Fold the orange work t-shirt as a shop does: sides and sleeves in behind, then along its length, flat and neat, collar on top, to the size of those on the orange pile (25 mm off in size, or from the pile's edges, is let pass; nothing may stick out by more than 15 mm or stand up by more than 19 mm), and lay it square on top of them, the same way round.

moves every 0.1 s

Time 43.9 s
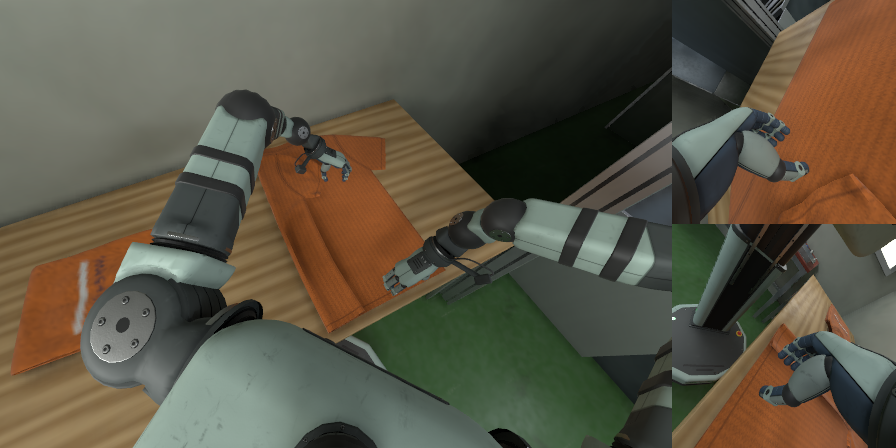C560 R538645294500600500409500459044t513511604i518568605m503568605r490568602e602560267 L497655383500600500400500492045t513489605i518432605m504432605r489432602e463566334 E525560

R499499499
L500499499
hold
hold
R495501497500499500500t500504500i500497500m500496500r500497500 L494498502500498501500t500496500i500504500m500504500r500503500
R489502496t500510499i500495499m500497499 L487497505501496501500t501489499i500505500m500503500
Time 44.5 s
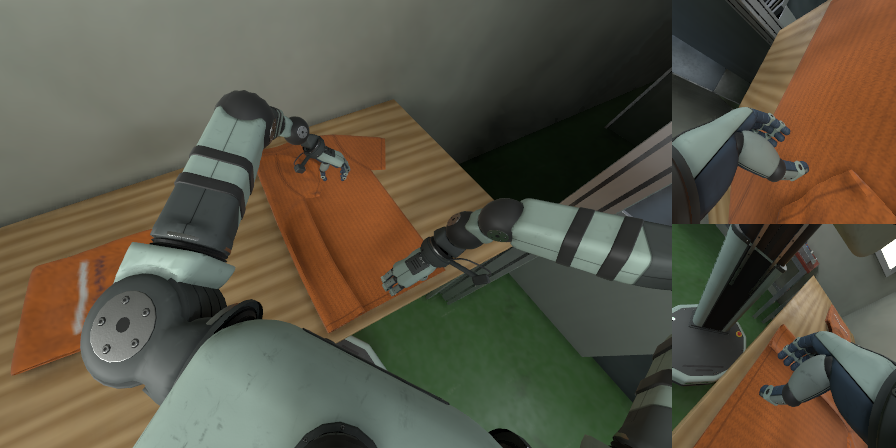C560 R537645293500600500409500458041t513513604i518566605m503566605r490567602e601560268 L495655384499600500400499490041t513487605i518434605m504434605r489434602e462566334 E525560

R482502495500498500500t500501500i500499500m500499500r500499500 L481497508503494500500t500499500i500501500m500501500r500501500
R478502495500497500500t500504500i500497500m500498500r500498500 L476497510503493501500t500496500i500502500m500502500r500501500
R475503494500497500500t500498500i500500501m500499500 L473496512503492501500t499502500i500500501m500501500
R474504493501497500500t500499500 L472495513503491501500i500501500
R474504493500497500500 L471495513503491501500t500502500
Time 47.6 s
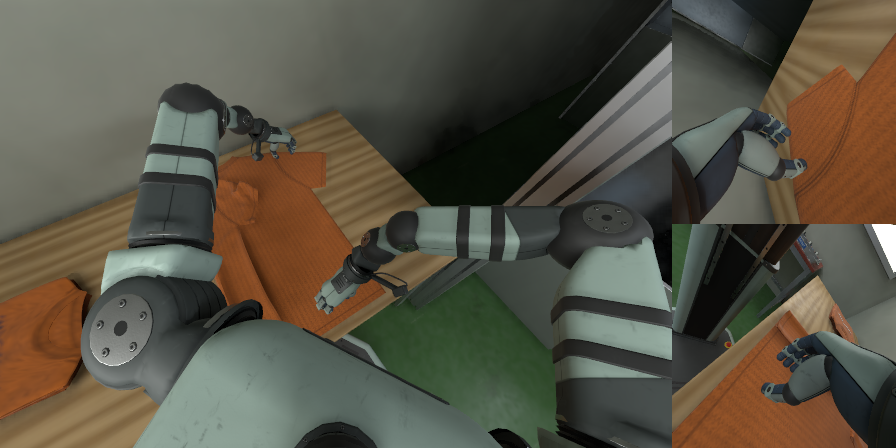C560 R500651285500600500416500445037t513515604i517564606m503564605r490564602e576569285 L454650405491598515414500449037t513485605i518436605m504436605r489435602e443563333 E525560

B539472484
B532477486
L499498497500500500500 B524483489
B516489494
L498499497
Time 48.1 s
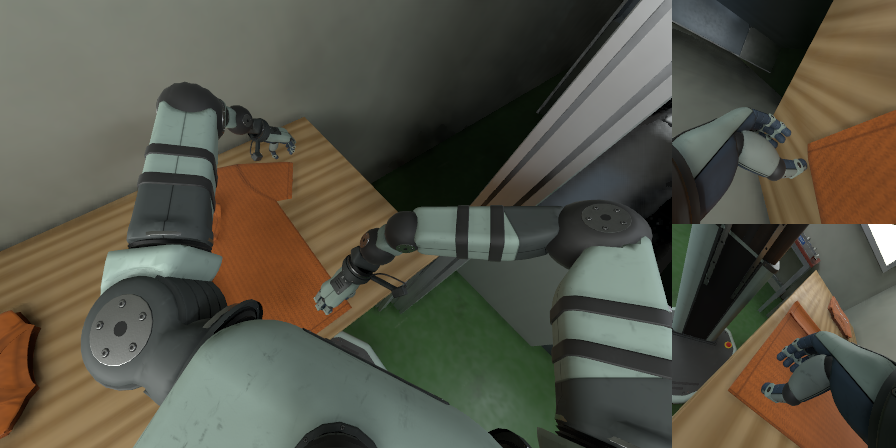C560 R499651284500600500416499445037t513515604i517564606m503564605r490564602e575569285 L453650404491598515414500449037t513485605i518436605m504436605r489435602e442563333 E525560

hold
hold
hold
hold
hold
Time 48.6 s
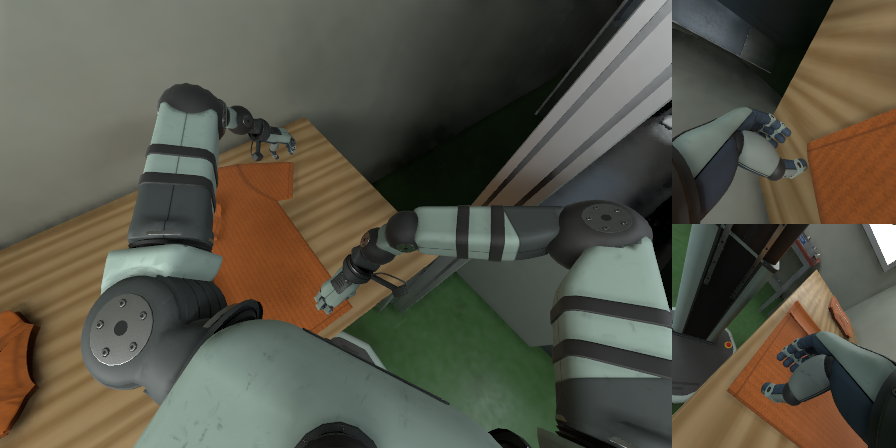C560 R500651285500600500416500445037t513515604i517564606m503564605r490564602e577569285 L454650405491598515414500449037t513485605i518436605m504436605r489435602e444564334 E525560

hold
hold
hold
R501504499 L501503499
R503508501500500501500 L502508500500501500500
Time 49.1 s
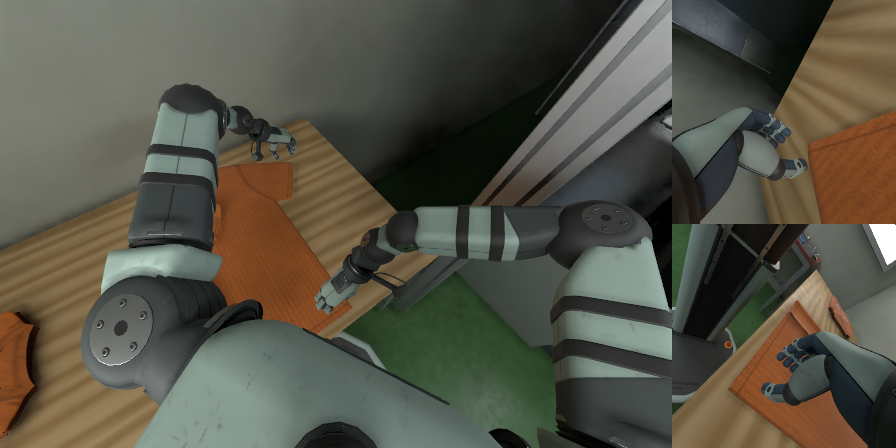C560 R500652285500600500416500445037t513515604i517564606m503564605r490564602e577569285 L454651405491598515414500449037t513485605i518436605m504436605r489435602e444564334 E525560

R504512502 L502513502499502500500
R504514502499500501500 L502515503499503500500
R504515502499500501500 L502516502499503500500
R503515501 L503515501499503500500
R503514500500500501500 L504514501499503500500
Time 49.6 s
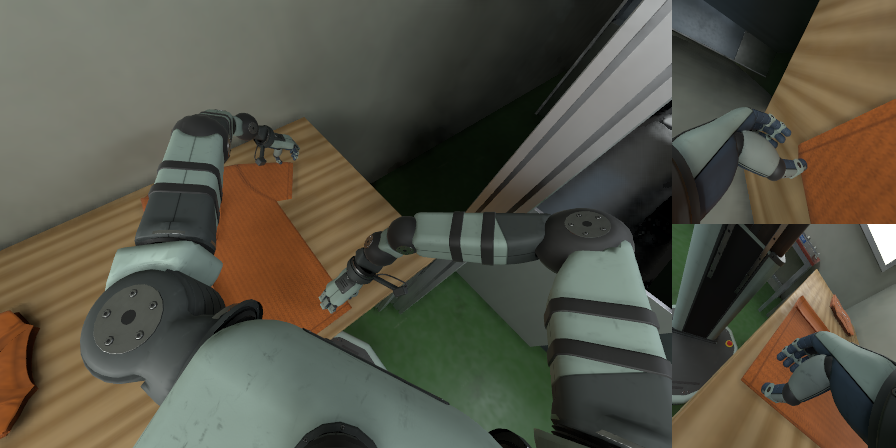C560 R502659287498600498416498445037t513515604i517564606m503564605r490564602e576574285 L455659407492599513411499454037t513485605i518436605m504436605r489435602e441578333 E525560

R503512500499500502500 L503512501499502500500
R503510501 L501510500500502500500
R502509500500500501500 L500508498500502500500
R501507499500500501500 L499505497
R501506499 L500504497
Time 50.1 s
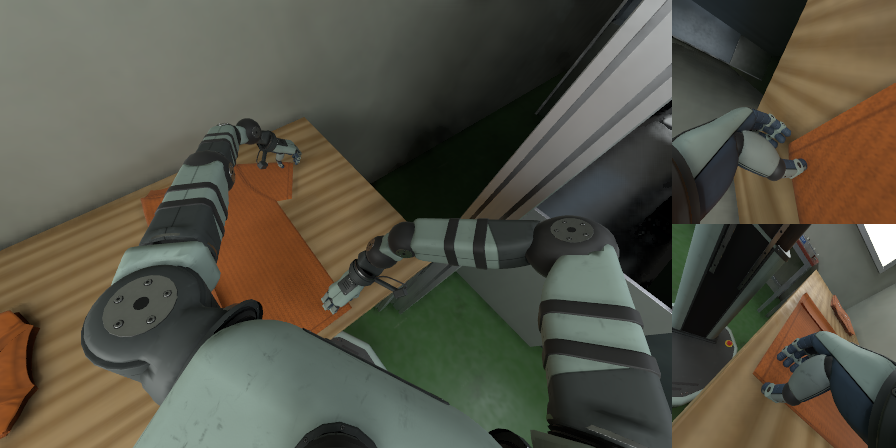C560 R503665288496600497416495445037t513515604i517564606m503564605r490564602e576578285 L455665408492599512410498457037t513485605i518436605m504436605r489435602e437593330 E525560

R501505499 L501504497
R500505499 L502504496
R500503499 L501502496
R500503499 L501503497
R501504499 L501503497
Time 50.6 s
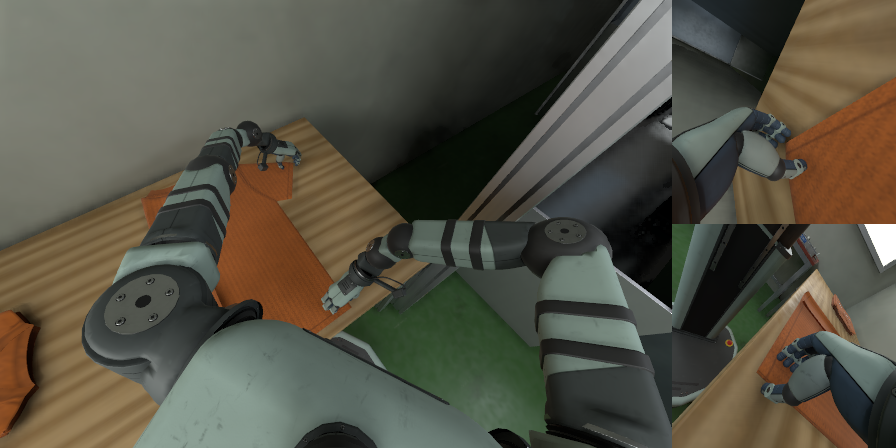C560 R503667288496600497416495445037t513514604i517564606m503564605r490564602e575579286 L455667409493599513410499457037t512486605i518437605m504436605r489435602e438595330 E525560

hold
hold
R500504498t500502501i500495500m500497501r500496500 L500503496t500496500i500503500m500504500r500503500
R499504497t500504500i500493499m500496500r500495500 L499503496t500495500i500505500m500505500r500504500
R498504497t500504500i500493499m500495500r500495500 L498503496t500494500m500505500r500504500
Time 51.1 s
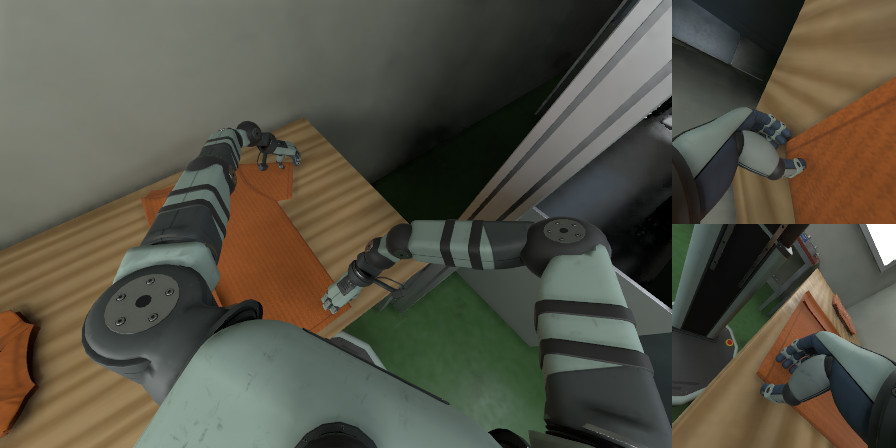C560 R502667288496600498416496445034t513514604i517559605m503561605r490560602e575579286 L455666409493599513410499457032t512483605i517437605m504440605r489438602e437595330 E525560

R498504497t500505500i500494500m500495500r500495500 L497504495t501495500m500505500r500504500
R497504496m500495500r500495500 L496504495t501495500i500505500m500505500r500504500
R497504496i500495500m500495500r500495500 L496504495t501495500m500505500r500504500
R497504496i500494500m500495500r500495500 L497504495t500495500i500506500m500505500r500504500
R497504496i500494500m500495500r500495500 L496504495t500495500m500505500r500504500
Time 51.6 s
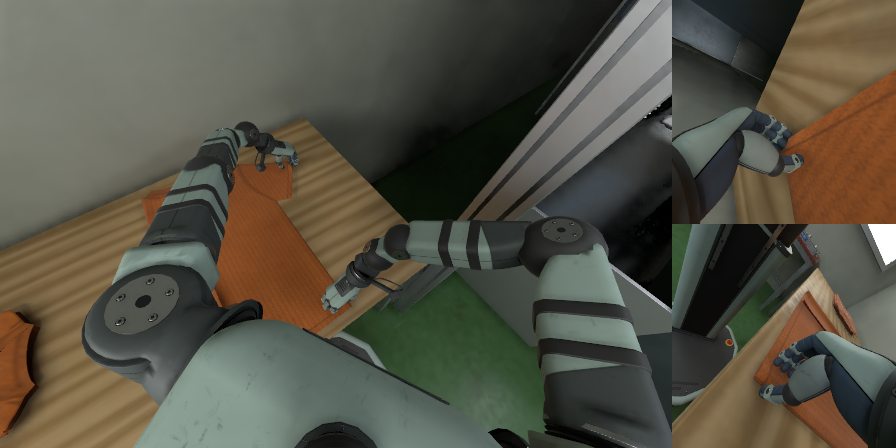C560 R501667287496600498416496445029t513511605i517552606m503553605r490553602e574579287 L454666409493599513410499457022t512478605i517439606m504447606r489444602e436595330 E525560

R497504496t500508500i500494500m500495500r500495500 L496504495t500494500i500507500m500505500r500504500
R497504496i500493500m500495500r500495500 L496504494t500494500i500507500m500506500r500504500
R497504496t500509500i500493500m500495500r500495500 L496504494t500494499i500508499m500506499r500504500
R497504496t500510500i500492499m500495500r500495500 L496504495t500493500i501510499m500506500r500504500
Rt500511499i500493498m500495500r500495500e501508499 L496504495t501494500m500505500r500504500
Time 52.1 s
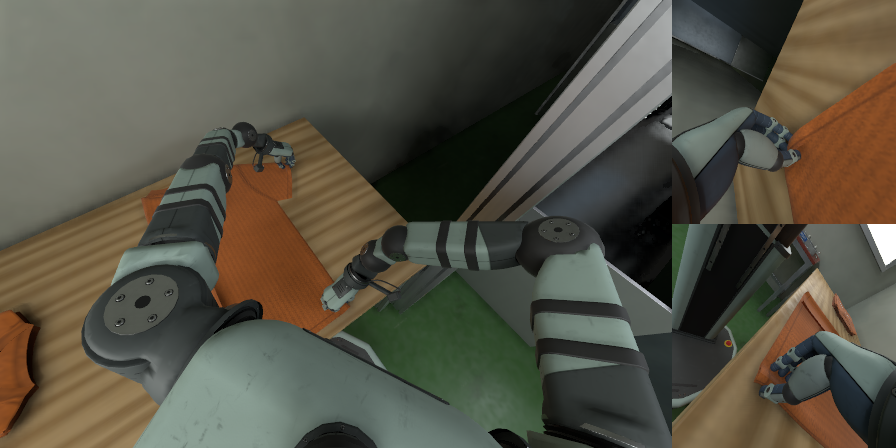C560 R500667286496600498416496445020t512512605i518542605m503546605r490545602e573579287 L452666408493599513410499457007t512470605i518447606m504456606r489451602e435594330 E525560

R498504496t500513499m500495500r500495500 L496504495t500494500i500508500m500505500r500504500
Rt500515499i500498499m500495500r500495500 Lt500493499i500507499m500506499r500504500
Rm500494500r500495500 Lt500492499i500508499r500504500
Rt501511499 Lt500493499i500509498m500504498r500505500
Rt501511499 Lt500497499m500503498r500505500
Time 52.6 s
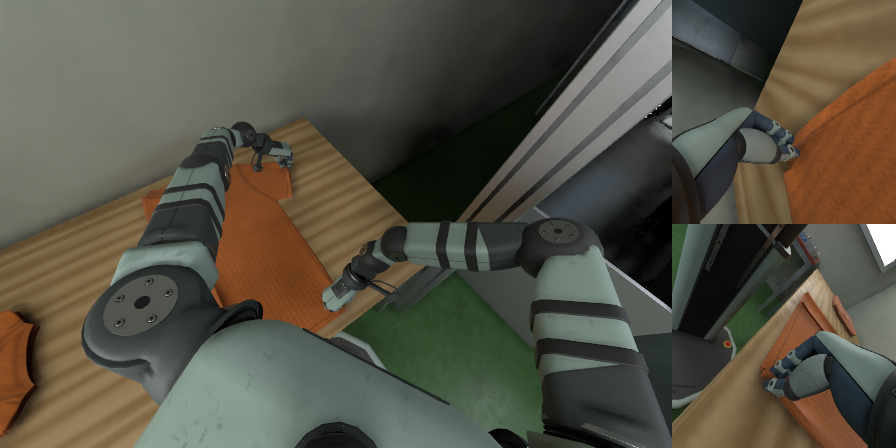C560 R499666286496600498416495445005t512520605i517536603m503539606r490538603e574580287 L452666408493599513410499457000t512467606i518454606m503457607r489457602e435594330 E525560

Rt501511499 Li499508498r500505500
Rt501509499 Lt501494498i499504499r500504500
Rt502523493i499494497m501494497 Lt502479492i499511495m501508496
R500505499t504537484i498486492m502490494 L499504496499500500500t505465482i498519490m501512493
Rt507545475i497480487m502487492 Lt507456472i497525486m502515491
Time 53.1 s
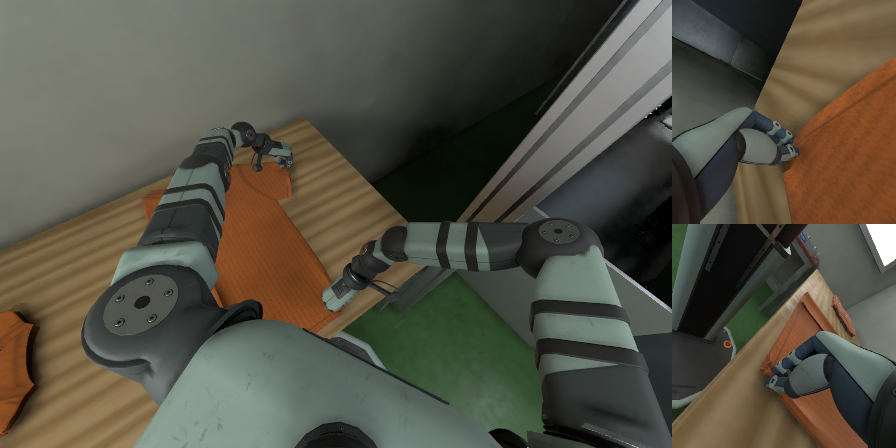C560 R499666286496600498416495445001t512524605i516536603m503538605r490538603e574580287 L451666408493599512410499457000t512466605i519455606m504457607r489462602e435594330 E525560

Ri498480487 Li497524486
hold
Rt507544475i497480487 Lt507459473i497525486
R501504498
R501502498 L500501496e500502499
R500500498 L499497496e500501499
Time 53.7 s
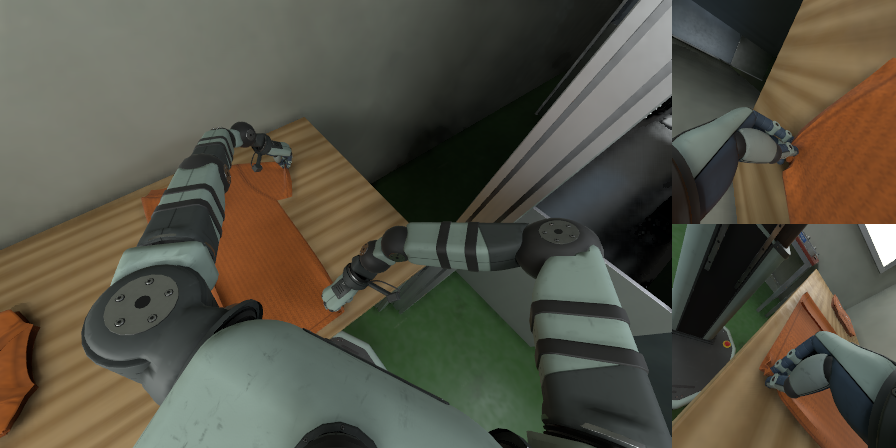C560 R499666286495600498416495445000t512525605i517536603m504539606r490538603e574580286 L451666407493599512410499457000t512464605i518454606m502458606r489462602e435594330 E525560

R500497497 L498491496
R499494496 L498485495
R498492496 L498479493t506462477i497524488m503513493e501479506
R498491497 L497477492t504469483i498519491m503511494e505468509
R498490497 L494475492t503476490i498515494m502509496
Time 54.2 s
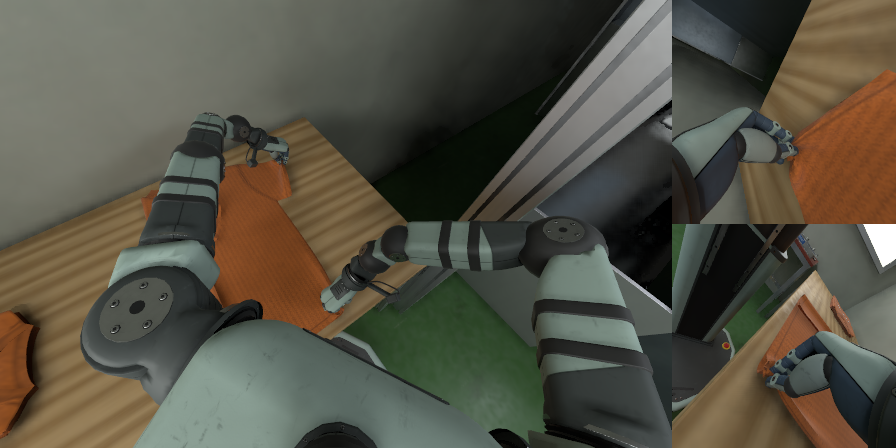C560 R499664285496600497416495445000t512525605i517536603m504539606r490538603e575579286 L450659405493599512410499457000t512464605i518454606m501458606r489462602e436585331 E525560

R497490496 L492475491t503478491i498514494m503508496
R496492496 L491479491m503508496
R496494497 L494485492i500515494
R498497497 L497492494
Lt502477490
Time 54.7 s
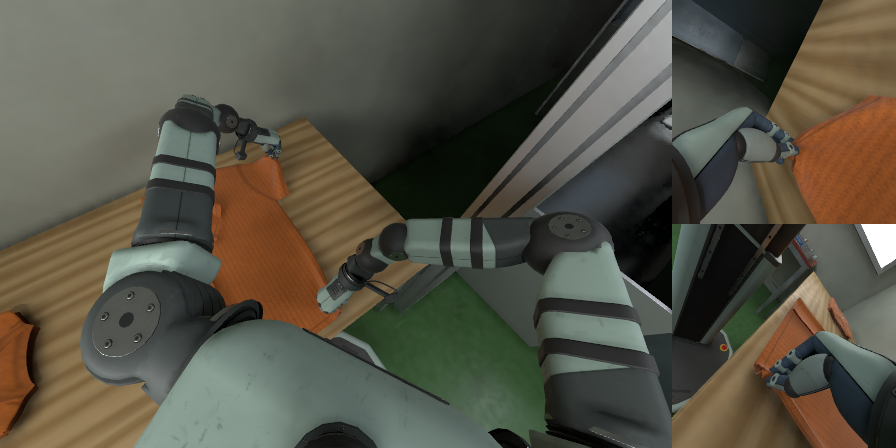C560 R497660283496600497416495445000t512525605i517536603m504539606r490538603e574577286 L446650403493599512410499457000t513465605i516453606m504458607r489462602e438572333 E525560

R501500499
hold
hold
hold
L501498497
hold
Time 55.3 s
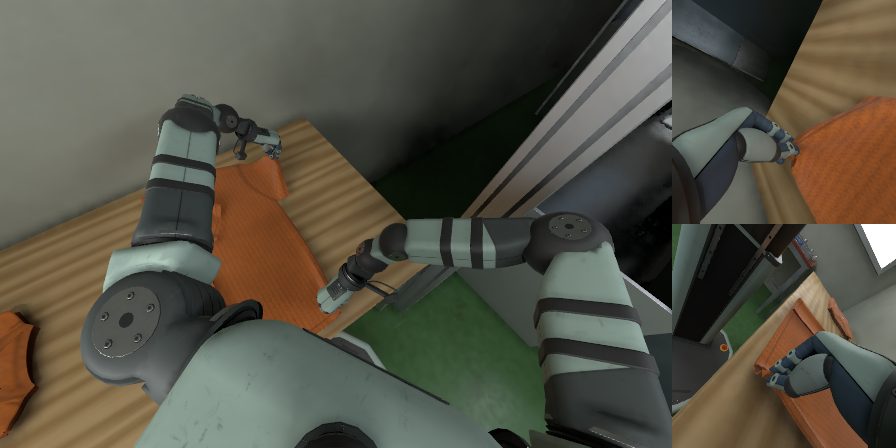C560 R497660283496600497416495445000t512525605i517536603m504539606r490538603e574577286 L446650402493599512410499457000t514465605i516453606m504457607r489462602e438572333 E525560

L502499497
hold
hold
hold
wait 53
R500498498 L499494496
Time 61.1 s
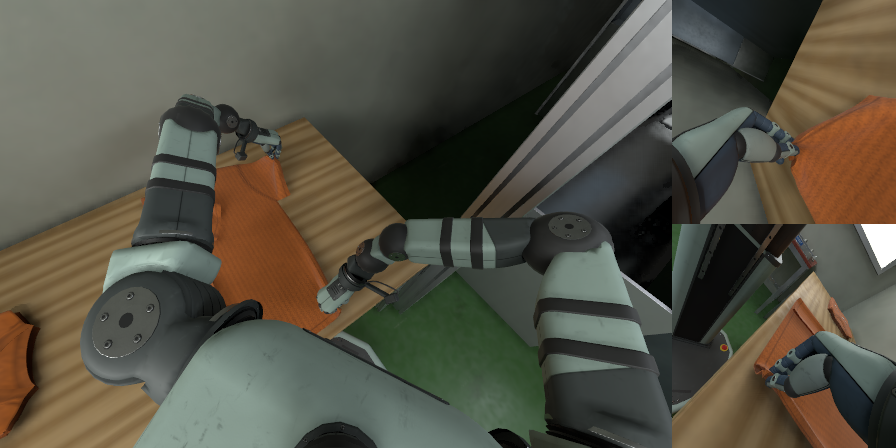C560 R497660283496600497416495445000t512525605i517536603m504539606r490538603e574577286 L446650402493599512410499457000t514465605i516453606m504457607r489462602e438572333 E525560

R499497498 L497489495500499500500
R498496497 L495484494
R497496496 L492482493500498499500
R497495496 L489481492
R497495496 L488480490500498499500
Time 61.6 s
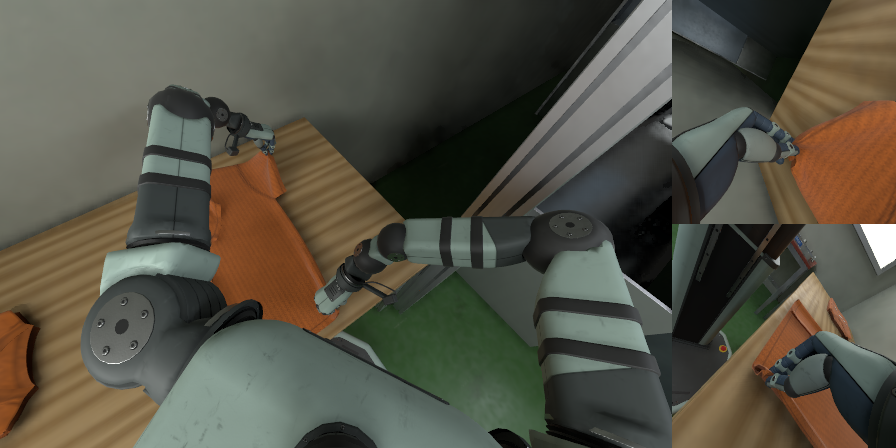C560 R495658282496600497416495445000t512525605i517536603m504539606r490538603e574576286 L442643400494599512411499455000t514465605i516453606m504457607r489462602e438564333 E525560

R496495496 L487480489500498499500
R496495496 L486481489500498500500
R496495495 L484481487500498500500
R495495495 L482481486500498500500
R495496495 L481483485499498500500e490485493
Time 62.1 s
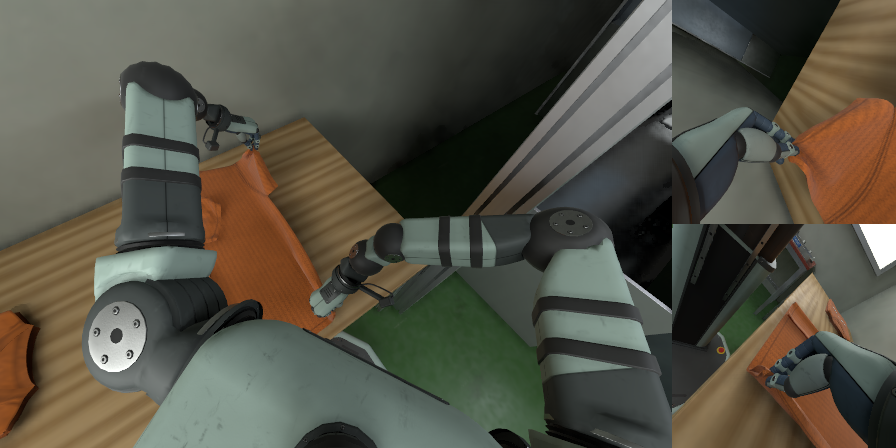C560 R493656281496600497416495445000t512525605i517536603m504539606r490538603e573575287 L435634395494599512412500452000t514465605i516453606m504457607r489462602e437554330 E525560

R495496495 L480485485499498500500e487487493
R495497495 L479488485500498500500e488489493
R494497495 L479491485500498500500e487491493
R494498494 L478493484499498500500e484492492
R495498494 L477494483499498500500e484493491
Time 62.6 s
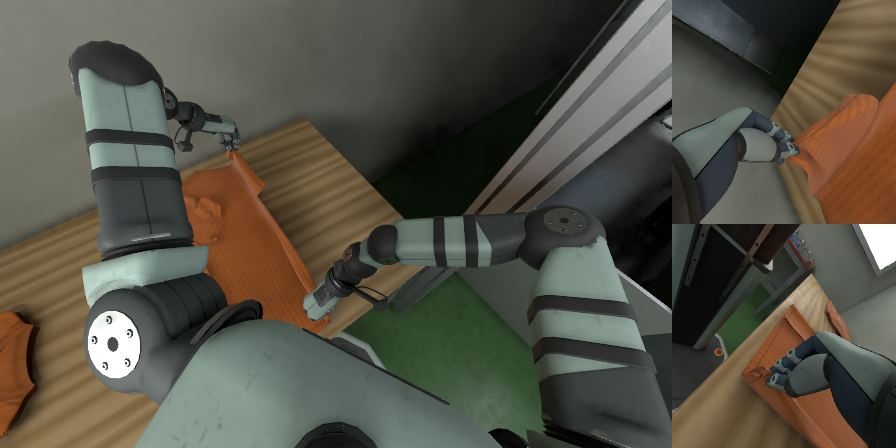C560 R490655278496600497416495445000t512525605i517536603m504539606r490538603e571575287 L422628387494599510414500448000t514465605i516453606m504457607r489462602e430547326 E525560

R495498495 L477495483500498500500e484494491
R494498495 L478496484500498500500e483495491
R494499494 L479499484500498500500e483498492
R495501494 L479502484500498500500e485503494
R495501495 L479505485499498500500
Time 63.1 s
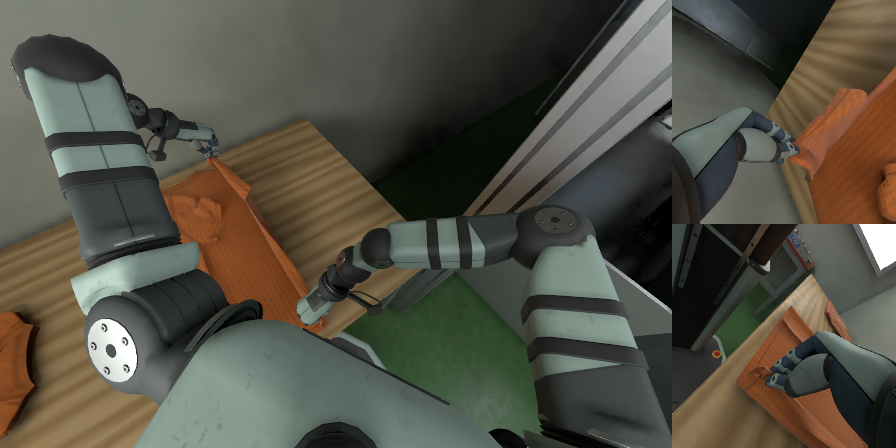C560 R487654276496600497416495445000t512525605i517536603m504539606r490538603e569575288 L411627379494599510416500445000t514465605i516453606m504457607r489462602e422544322 E525560

R495501495 L480507485499498500500
R494502495 L480508485500498500500
R494502494 L481508486500498500500
R495502495 L482510487500498500500e482506492
R496503495e496507500 L483512486500498500500e481507491
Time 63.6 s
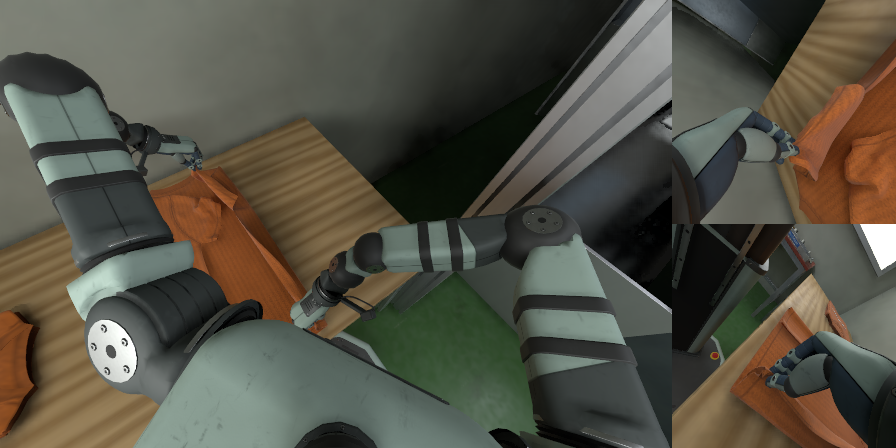C560 R484655274496600497416495445000t512525605i517536603m504539606r490538603e566577289 L399632371494599508419500442000t513465605i516453606m504457607r489462602e414547318 E525560

R496503495 L484514487500497499500
R496503495 L485516488
R495503496 L486516489500498500500
R496504496 L487517490499498500500
R497504496 L489517491500498500500
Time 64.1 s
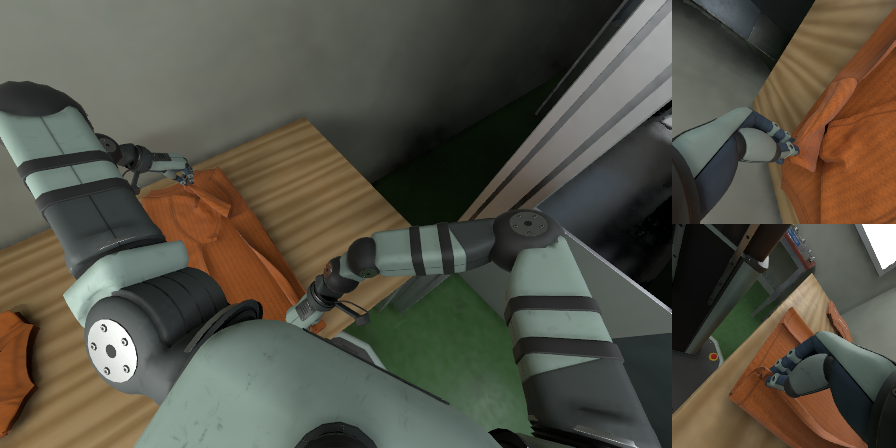C560 R481657272496600497416495445000t512525605i517536603m504539606r490538603e564579289 L391640366494600508421500439000t513465605i516453606m504457607r489462602e407553315 E525560

R497505496 L491518491500498500500
R497505496 L492517492500498500500
R497504496 L493516493500498500500
R498503497 L495513494500498500500
R499503498 L497511495
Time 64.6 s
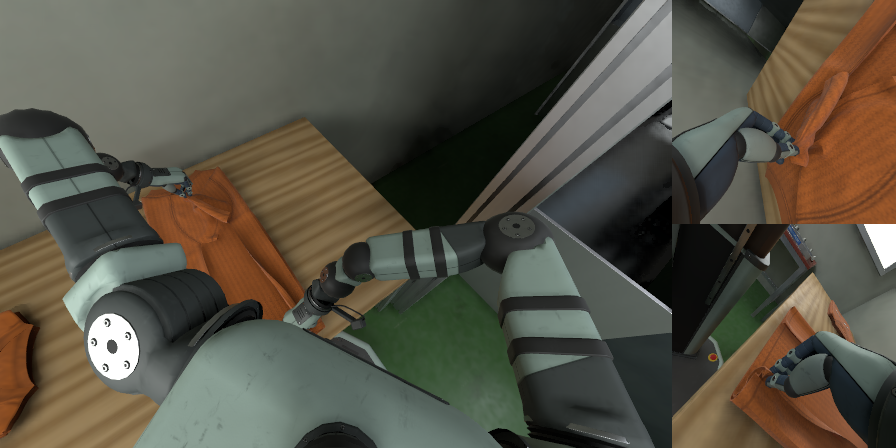C560 R479660271496600497416495445000t512525605i517536603m504539606r490538603e562581289 L386651362495600507423500436000t513465605i516453606m504457607r489462602e403560313 E525560

L499505497
hold
hold
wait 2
L501499500
hold
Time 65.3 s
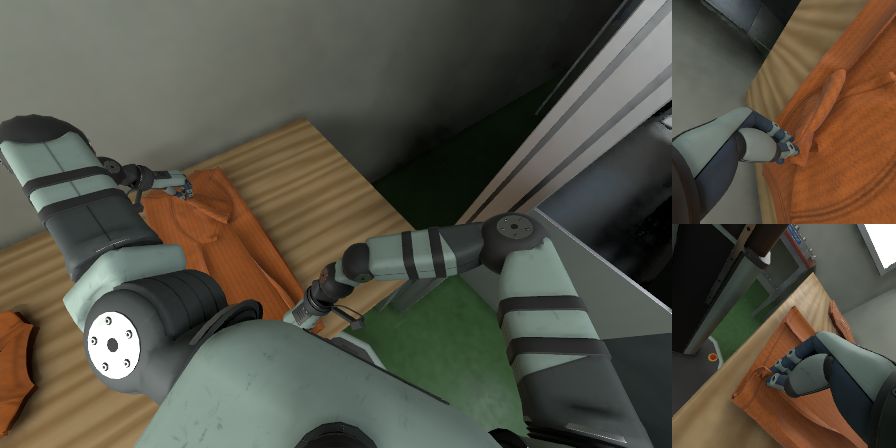C560 R479660271496600497416495445000t512525605i517536603m504539606r490538603e562582289 L385653362494600507424500436000t513465605i516453606m504457607r489462602e402562313 E525560

hold
hold
hold
L501498499
hold
hold
hold
hold
hold
L501499498
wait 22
R499501498 L499502498
R498502497501500499500 L497506497
R498502496 L496508496
